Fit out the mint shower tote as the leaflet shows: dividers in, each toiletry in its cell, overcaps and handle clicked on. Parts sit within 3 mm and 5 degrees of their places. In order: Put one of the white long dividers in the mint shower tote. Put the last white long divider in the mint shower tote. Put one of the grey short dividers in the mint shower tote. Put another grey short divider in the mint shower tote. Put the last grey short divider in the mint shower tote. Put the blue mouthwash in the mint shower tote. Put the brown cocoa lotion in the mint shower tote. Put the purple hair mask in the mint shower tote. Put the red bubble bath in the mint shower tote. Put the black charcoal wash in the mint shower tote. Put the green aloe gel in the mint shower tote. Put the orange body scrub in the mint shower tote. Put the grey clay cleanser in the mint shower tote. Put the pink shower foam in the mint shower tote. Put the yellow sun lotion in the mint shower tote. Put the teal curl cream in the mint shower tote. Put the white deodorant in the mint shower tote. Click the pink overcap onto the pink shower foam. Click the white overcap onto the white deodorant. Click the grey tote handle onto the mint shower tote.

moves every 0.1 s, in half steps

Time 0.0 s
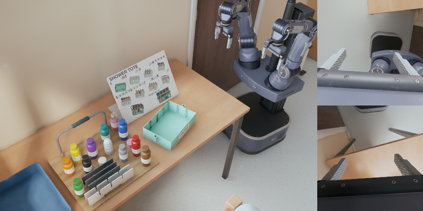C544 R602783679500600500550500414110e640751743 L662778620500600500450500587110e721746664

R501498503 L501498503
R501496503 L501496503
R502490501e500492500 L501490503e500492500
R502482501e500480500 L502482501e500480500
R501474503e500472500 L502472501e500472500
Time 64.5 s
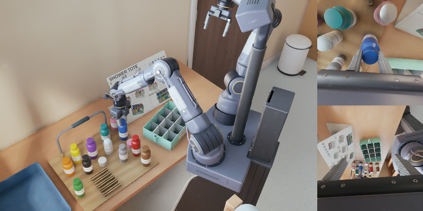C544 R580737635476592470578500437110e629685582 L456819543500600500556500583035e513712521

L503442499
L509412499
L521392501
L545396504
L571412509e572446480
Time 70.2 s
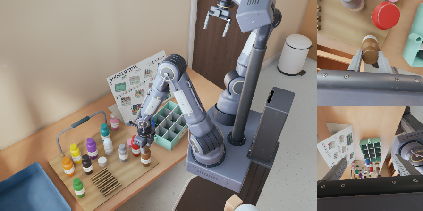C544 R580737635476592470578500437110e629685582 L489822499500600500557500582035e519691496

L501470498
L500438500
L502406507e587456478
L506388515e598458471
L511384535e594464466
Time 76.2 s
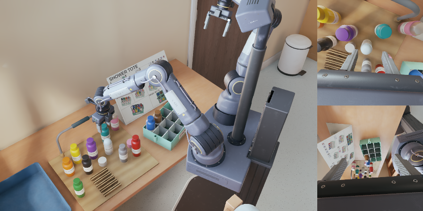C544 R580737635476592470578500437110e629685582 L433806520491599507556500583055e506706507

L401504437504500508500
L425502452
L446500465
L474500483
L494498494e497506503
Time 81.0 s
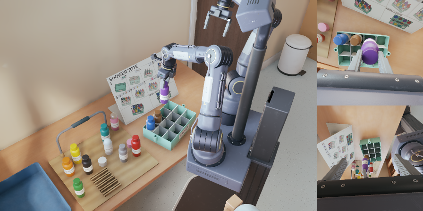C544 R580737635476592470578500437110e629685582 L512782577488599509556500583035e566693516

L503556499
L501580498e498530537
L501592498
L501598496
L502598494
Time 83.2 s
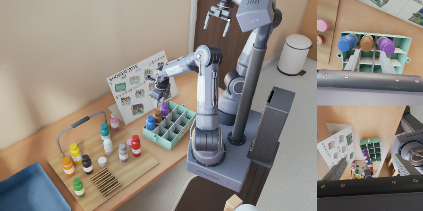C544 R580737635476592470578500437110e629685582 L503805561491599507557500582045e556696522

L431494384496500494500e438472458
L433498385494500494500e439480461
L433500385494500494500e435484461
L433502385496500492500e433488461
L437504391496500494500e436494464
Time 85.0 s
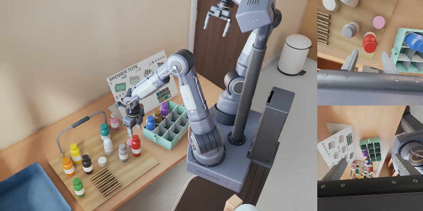C544 R580737635476592470578500437110e629685582 L475806515500600500556500583054e527690503

hold
hold
L501528496
L501558496
L499566496
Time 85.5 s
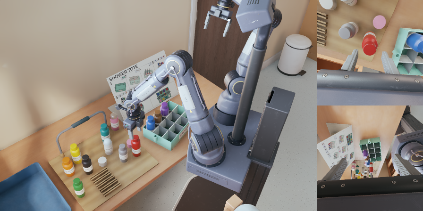C544 R580737635476592470578500437110e629685582 L476813515500600499556500583054e524693505

L499554497502500501468
L501528498
L503508497
hold
hold
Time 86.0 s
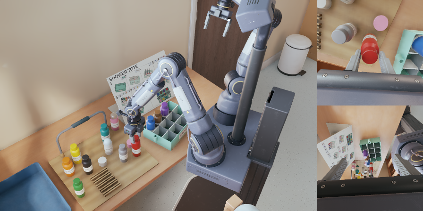C544 R580737635476592470578500437110e629685582 L476820515500600500556500583034e519697507

hold
hold
hold
L501470498
L500438500
L503408503e559460480
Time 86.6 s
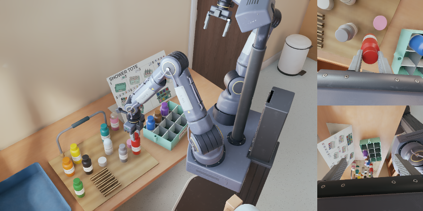C544 R580737635476592470578500437110e629685582 L476814515500600500556500583033e523693505

L509390511
L516382527
L525386538
L539406559
L551426580
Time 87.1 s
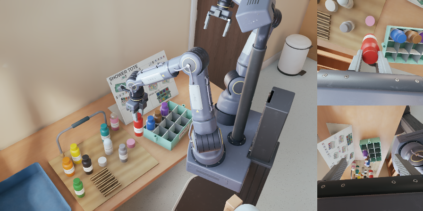C544 R580737635476592470578500437110e629685582 L481785524500600500556500583033e541684498

L560452594e553504526
L566472600e548512539
L569484603e543516542
L567488602e537520542
L567490602e535524546
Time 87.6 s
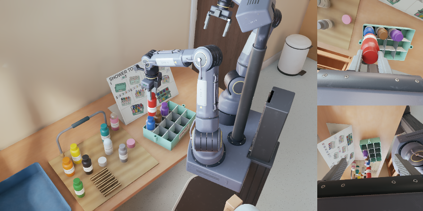C544 R580737635476592470578500437110e629685582 L498777552500600500556500583033e554687507

L567492602e533528547
L567494602e528532549
L565498602e523536550
L563506597e521540551
L558514587e517542550
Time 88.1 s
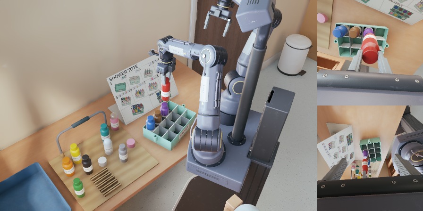C544 R580737635476592470578500437110e629685582 L516777581500600500556500583033e562696521

L541522560
L524528535
L509518511
L500504500
hold
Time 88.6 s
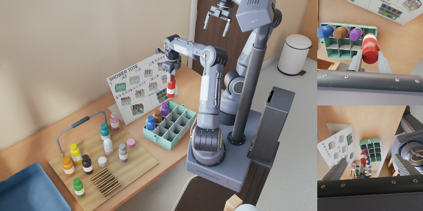C544 R580737635476592470578500437110e629685582 L522782590500600500556500583033e563702527

hold
L501498496
hold
L501512496
L503536499
L503564499
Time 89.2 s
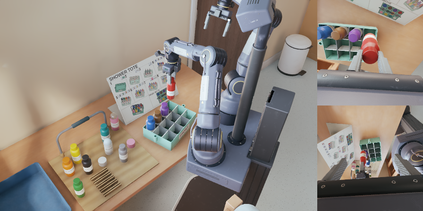C544 R580737635476592470578500437110e629685582 L522788590500600500556500583033e563703528

L501584498
L499594496e500538532
L501598496e499544535
L501588496e496540530
L501568496e494532525
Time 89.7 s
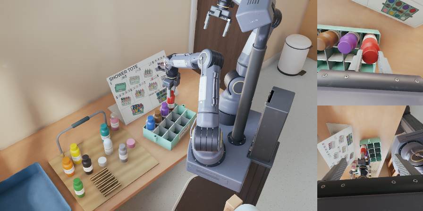C544 R580737635476592470578500437110e629685582 L522813590500600500556500583033e562712536

L501554496e496528520
L501538498
L501524498500500500510
hold
hold
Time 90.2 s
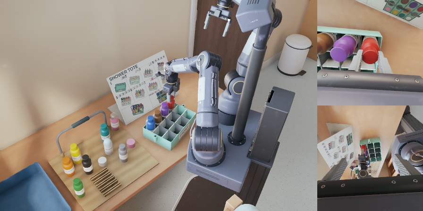C544 R580737635476592470578500437110e629685582 L522821590500600500556500583037e561717539

hold
hold
hold
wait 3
L501472496
L496444492
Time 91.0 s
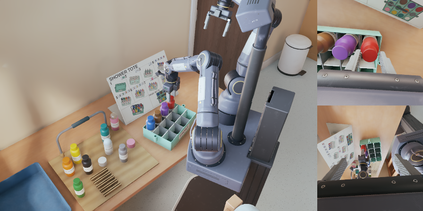C544 R580737635476592470578500437110e629685582 L522817590500600500556500583043e561716538

L475428473
L451434450500500500509
L427456427
L415482415e456468473
L411498412e453478478
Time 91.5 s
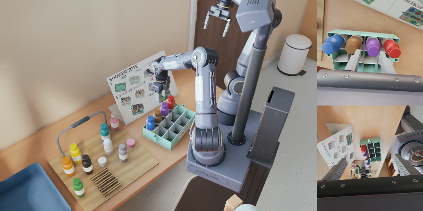C544 R580737635476592470578500437110e629685582 L505805574500600500556500583046e554704530

L410498411e445480475
L411498412e441482474
L411500412e439486473
L410502409e435490474
L410502409e434494472
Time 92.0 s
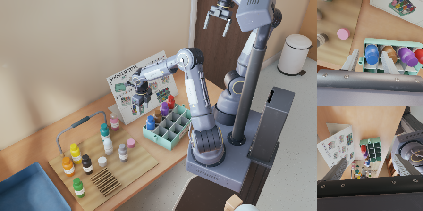C544 R580737635476592470578500437110e629685582 L481806550500600500556500583052e538700522

L410502411e434498472
L411502412e434504470
L410502411e430508468
L411504412e431512467
L413504412e431516467
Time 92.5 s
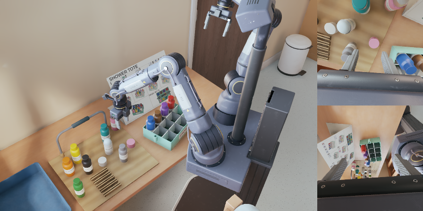C544 R580737635476592470578500437110e629685582 L456807526500600500556500583052e519701513

L411506412e432520465
L411506412e432526463
L411506412e433532461
L411506412e434536459
L411506412e434540457
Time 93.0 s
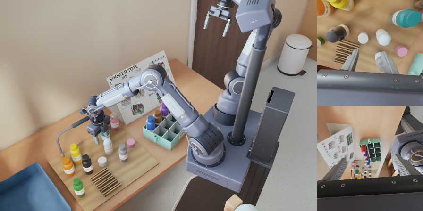C544 R580737635476592470578500437110e629685582 L433809503500600500556500583052e501708503

L415506415e436546458
L423506422
L442504441
L458502456
L481502481
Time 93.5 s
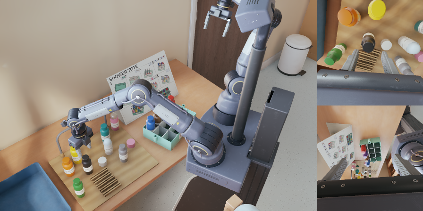C544 R580737634476592470578500437110e629685582 L416810487500600500556500583052e487719492

L494500492
hold
hold
L501528498
L501556496
L503566497
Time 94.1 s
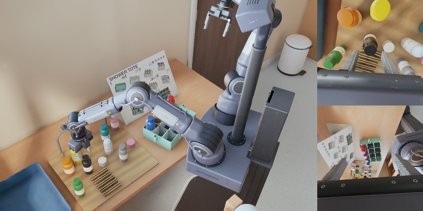C544 R580737635476592470578500437110e629685582 L416817486500600500556500583052e485722492

L503552499500500500468
L503530499
hold
hold
hold
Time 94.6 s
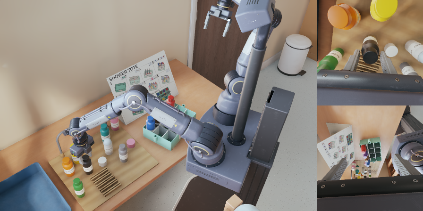C544 R580737635476592470578500437110e629685582 L416824486500600500556500583040e483726492

hold
hold
hold
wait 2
L501472498
L503440499
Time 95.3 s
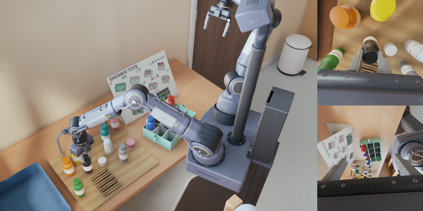C544 R580737635476592470578500437110e629685582 L416820486500600500556500583032e484725492

L511410504e528452505
L522394509
L541392522
L559404532
L580422545
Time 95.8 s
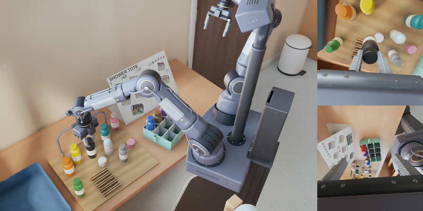C544 R580737635476592470578500437110e629685582 L426795492500600500556500583032e496708493

L594444552e583434521
L601466557e585442524
L606478561
L608486561
L607490559
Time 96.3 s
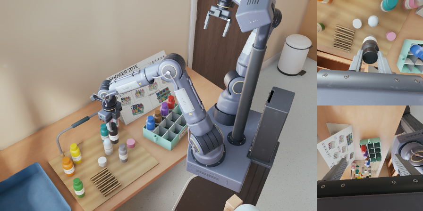C544 R580737635476592470578500437110e629685582 L453788509500600500556500583032e519692498

L606490561
L605490558e578476511
L607492559
L607494559
L605494558
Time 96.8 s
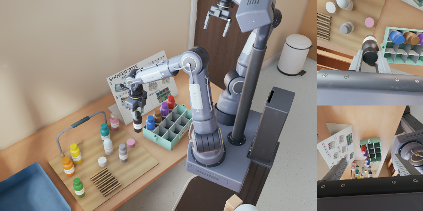C544 R580737635476592470578500437110e629685582 L482786526500600500556500583032e540685500

L605494558
L599494556e568496506
L590494551
L571496539
L549496525
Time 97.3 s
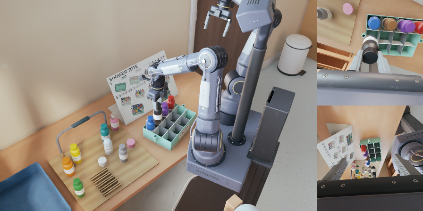C544 R580737635476592470578500437110e629685582 L505785539500600500556500583032e557684500

L524498510
L510498501500500500500
L501498498
hold
L501502498
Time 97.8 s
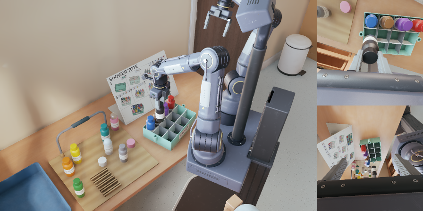C544 R580737635476592470578500437110e629685582 L507785541500600500556500583032e559684500

L503526497
L503554497
L501580498
L501594498e472532558
L499598496e467536561
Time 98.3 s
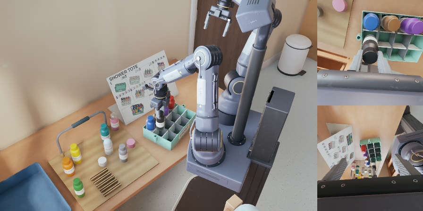C544 R580737635476592470578500437110e629685582 L507804541500600499556501583032e554688510

L499598496e460540558
L501582496
L501564496
L501548496
L501532498500500500510
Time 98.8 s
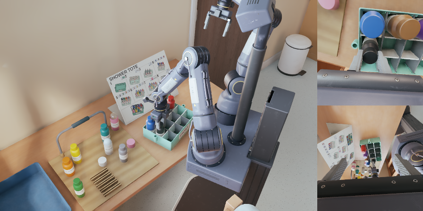C544 R580737635476592470578500437110e629685582 L507823540500600499556500583032e544698522

L501516498
L501504498
hold
hold
hold
L501468496
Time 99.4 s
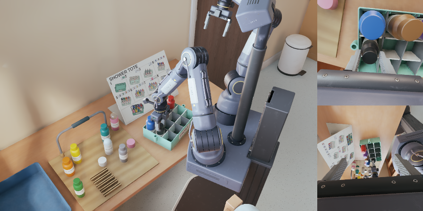C544 R580737635476592470578500437110e629685582 L507825541500600499556501583042e543699523

L494438492
L470428471502500501500
L442434447501500503509
L420458425501500503500e463476452
L408484415503500503500e441488461
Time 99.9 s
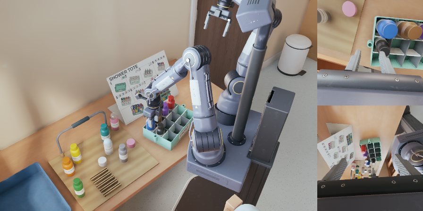C544 R580737635476592470578500437110e629685582 L496809530499600501556500583042e542690510

L405496412503500503500
L401496410503500505500
L400496408
L402498408503500505500
L403500411503500505500
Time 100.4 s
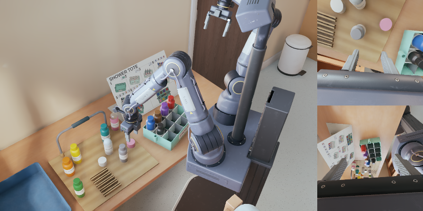C544 R580737635476592470578500437110e629685582 L469809507496600503556500583051e522690498

L401500410503500505500e435520460
L403500411503500505500
L401502410
L401502410503500505500
L403502411503500505500
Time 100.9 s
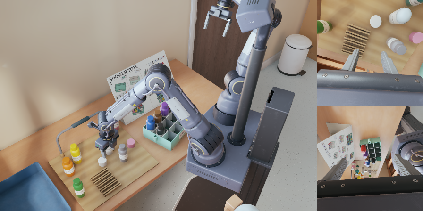C544 R580737635476592470578500437110e629685582 L443809483492600506557500582051e504697485

L401502410503500505500e437546460
L401504410503500505500e437556460
L404504413503500505500e441560457
L415504421503500505500
L435502441
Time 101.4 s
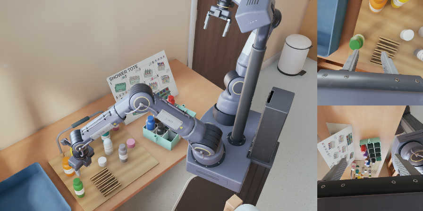C544 R580737634476592470578500437110e629685582 L417810460489599508557500582051e488712473

L454502455
L477500480501500503500
hold
hold
hold
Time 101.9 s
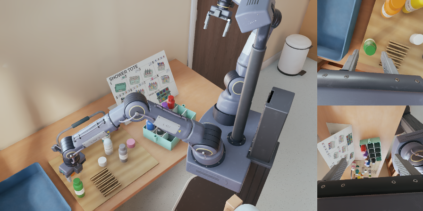C544 R580737634476592470578500437110e629685582 L411811454488599508557500582051e484717469

hold
hold
L503530499
L503558497
L503566497
